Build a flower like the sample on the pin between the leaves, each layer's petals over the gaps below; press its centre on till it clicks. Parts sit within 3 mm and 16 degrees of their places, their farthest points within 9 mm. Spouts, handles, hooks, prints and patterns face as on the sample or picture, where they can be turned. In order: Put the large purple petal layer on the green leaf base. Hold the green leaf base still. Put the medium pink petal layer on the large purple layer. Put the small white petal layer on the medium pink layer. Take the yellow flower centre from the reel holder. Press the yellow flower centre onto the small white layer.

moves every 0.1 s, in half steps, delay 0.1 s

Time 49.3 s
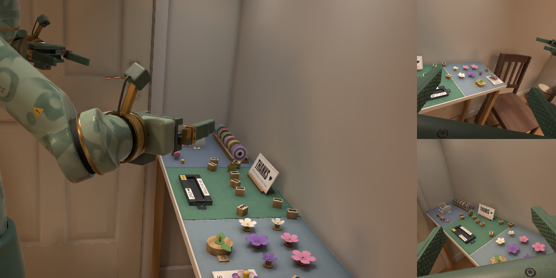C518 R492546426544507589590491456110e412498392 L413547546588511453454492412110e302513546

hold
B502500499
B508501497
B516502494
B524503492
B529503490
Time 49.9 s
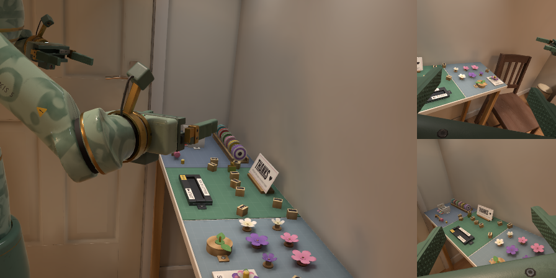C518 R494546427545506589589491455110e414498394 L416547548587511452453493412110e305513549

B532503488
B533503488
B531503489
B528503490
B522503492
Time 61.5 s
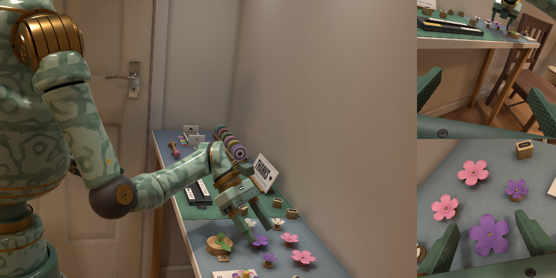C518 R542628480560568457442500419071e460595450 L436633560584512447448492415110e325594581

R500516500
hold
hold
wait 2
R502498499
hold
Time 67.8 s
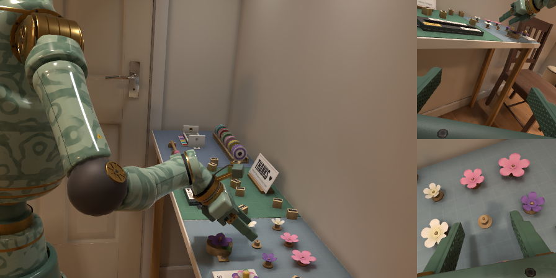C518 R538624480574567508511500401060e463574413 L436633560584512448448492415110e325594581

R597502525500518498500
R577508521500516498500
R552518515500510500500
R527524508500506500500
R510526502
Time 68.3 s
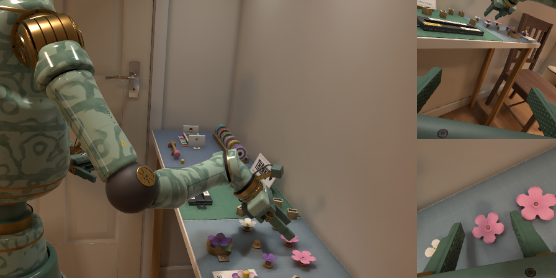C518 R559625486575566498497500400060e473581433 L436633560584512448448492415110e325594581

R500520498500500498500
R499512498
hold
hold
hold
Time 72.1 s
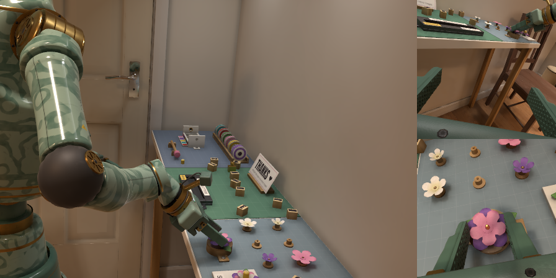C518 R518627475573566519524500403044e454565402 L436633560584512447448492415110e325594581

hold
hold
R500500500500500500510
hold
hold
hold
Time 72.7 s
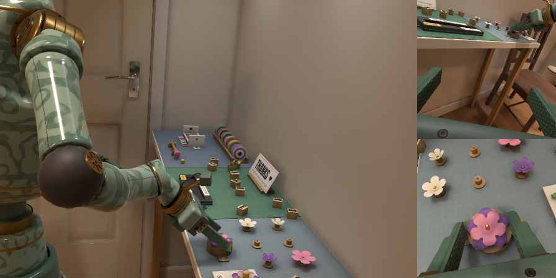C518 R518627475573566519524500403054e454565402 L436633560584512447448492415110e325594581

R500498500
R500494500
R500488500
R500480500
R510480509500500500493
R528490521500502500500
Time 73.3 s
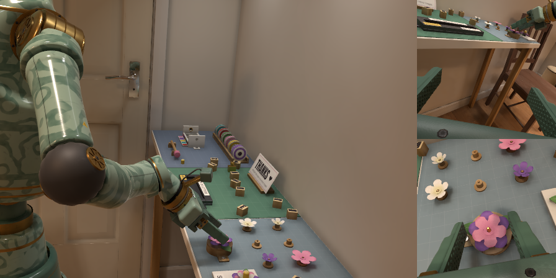C518 R518624475573566519524500403054e455563401 L436633560584512447448492415110e325594581

R551496537
R569498554500504500500
R582498563
R586498568500504500500
R586498568500504500500
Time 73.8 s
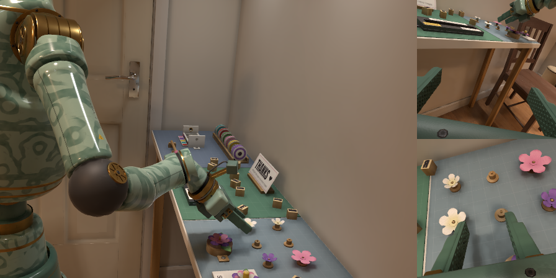C518 R535624487574565516522500402047e462573412 L436633560584512447448492415110e325594581

R586500568500504502500e542540592
R581502565
R572506559500504500500
R554512542
R531520524
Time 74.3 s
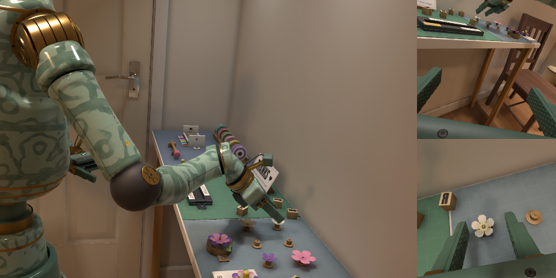C518 R554624503574566514518500402047e473582436 L436633560584512448448492415110e325594581

R512526509
R504524501
R500516498
hold
hold
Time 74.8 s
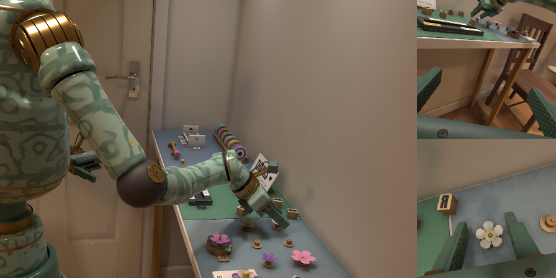C518 R559630506574566513518500402047e475583442 L436633560584512447448492415110e325594581

hold
R498498500
R497498497
R497498497
R497498497
hold
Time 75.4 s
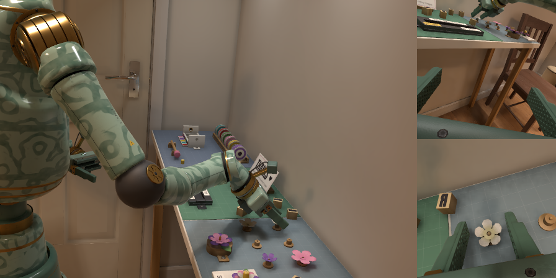C518 R558630506574566513518500402047e475583441 L436633560584512447448492415110e325594581

hold
R500498500500500500483
hold
hold
hold
hold
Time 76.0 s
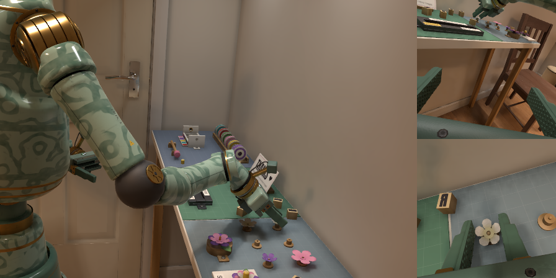C518 R558630506574566513518500402031e474583441 L436633560584512447448492415110e325594581

R500496500
R498490500
R498478500
R495470495
R481472485
R462480470500498500500
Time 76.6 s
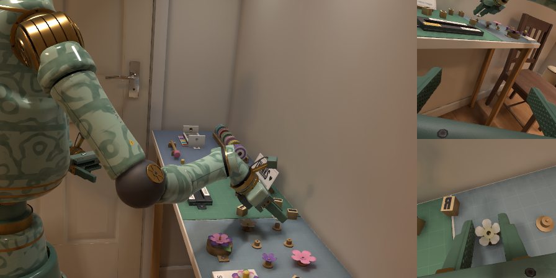C518 R558627506574566513518500402031e475582440 L436633560584512447448492415110e325594581

R441488453
R426496439500498500500
R415500432500496500500e454476411
R414500432500496500500
R414500432
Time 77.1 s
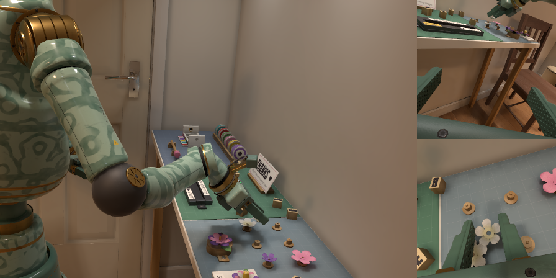C518 R542623493574566515520500402031e467578421 L436633560584512447448492415110e325594581

R417498433500498500500
R426500441500496500500
R441500453
R465500473
R484502488
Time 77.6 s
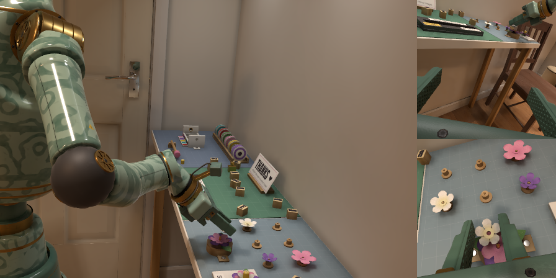C518 R522623477573566518523500403031e458564403 L436633560584512447448492415110e325594581

hold
hold
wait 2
R500502498
R500506498
R498510500
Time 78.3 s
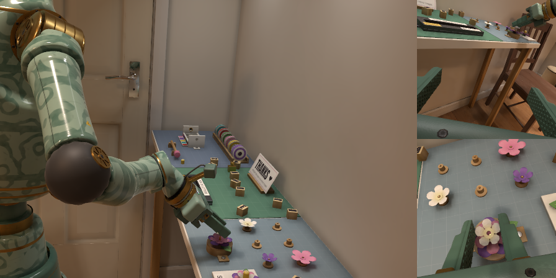C518 R520623476573566517523500403031e457563402 L436633560584512447448492415110e325594581

R498512501
R500512500
R500508500
R500504500
hold
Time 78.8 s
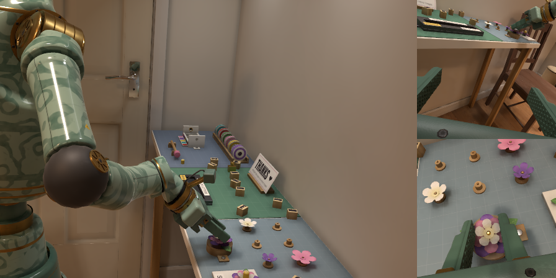C518 R520626476573566517523500403031e456565402 L436633560584512447448492415110e325594581

hold
R498500500500500500512
hold
hold
hold
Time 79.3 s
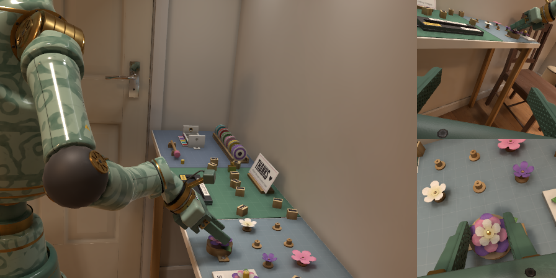C518 R520626475573566517523500403043e456565402 L436633560584512447448492415110e325594581

hold
R500494500
R500488500
R500476500
R499464506500498500500
R496462526500496500500
R491468547500494500500
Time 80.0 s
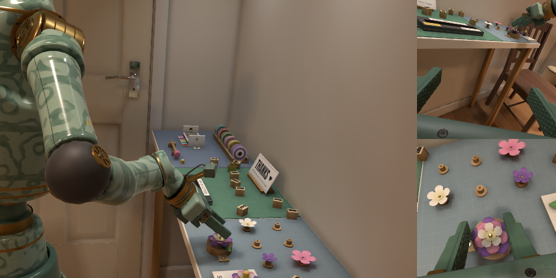C518 R519622476573566518523500403043e458562401 L436633560584512447448492415110e325594581

R484480574500492500500
R477492597500490502485
R474498609500488502500e493590579
R473500613500486500500e496582585
R473500613500486500500e499570590
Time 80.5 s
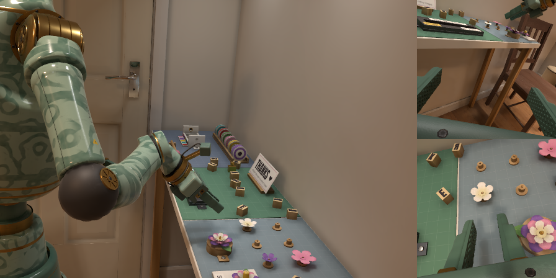C518 R515617496571567523531500405028e458577414 L436633560584512447448492415110e325594581

R473500611500486502500e502560593
R473498611501486502500
R474500609501488502500
R474498609500488500500
R471498610500486500500
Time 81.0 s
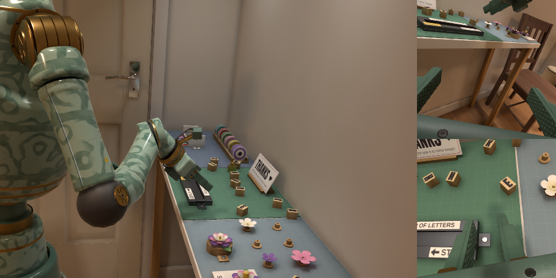C518 R509617523567567530541500409028e458593439 L436633560584512448448492415110e325594581

R471500610500486502500
R474500609500486502500
R474500609501486502500
R472498608502488500500
R472498608500488500500
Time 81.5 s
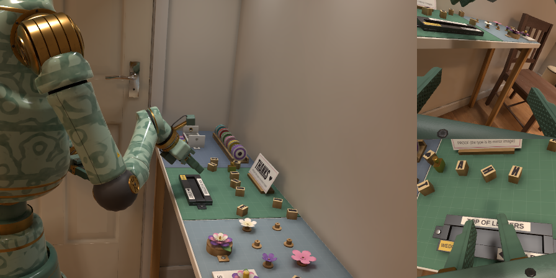C518 R501617555562568538552500415028e459597464 L436633560584512448448492415110e325594581

R472500608500486502500
R474500609501486502500
R474500609501486502500
R472500608500486502500
R472502606500488502500
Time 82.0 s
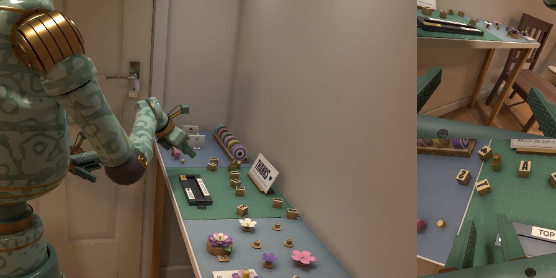C518 R494617584557569545562499422028e460592488 L436633560584512448448492415110e325594581

R476510593501488502500
R482520576501490502500
R489528547
R495530521
R499522504502498500500
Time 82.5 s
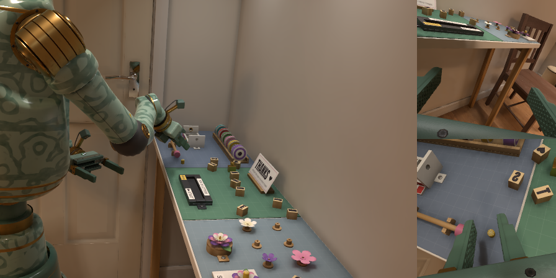C518 R489621607553570549569499427028e458582507 L436633560584512447448492415110e325594581

R500512498
hold
hold
hold
R502506499
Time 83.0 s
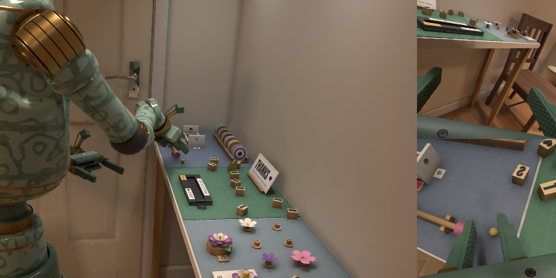C518 R488624607552569550569500428028e458582507 L436633560584512447448492415110e325594581

R504514499
R506528499
R506538499
R504534499
R500522500
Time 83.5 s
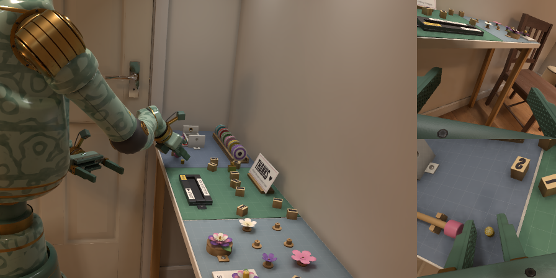C518 R490631607552569550569500428028e457582508 L436633560584512447448492415110e325594581

hold
hold
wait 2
R500500500500500500472
hold
hold
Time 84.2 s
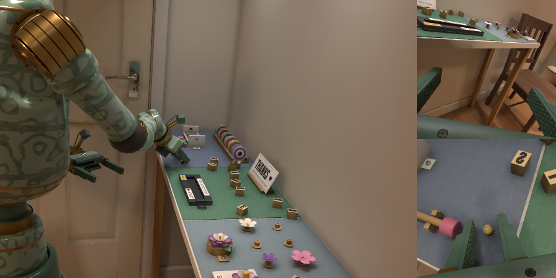C518 R490632607552569550569500428028e457582509 L436633560584512447448492415110e325594581

hold
R499498498
R499494498
R500486498
R500466498
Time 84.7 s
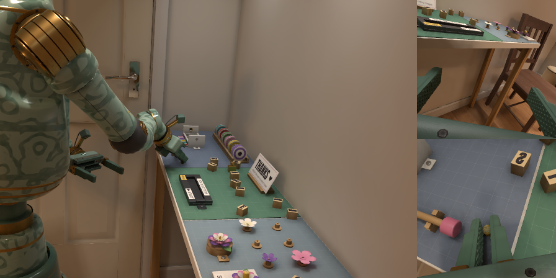C518 R490632607552569550569500428011e457582508 L436633560584512447448492415110e325594581

R501448494500502500500
R506438477500504500500
R511436453500506500500
R518454424500510500500
R523474403500512500500e502542424
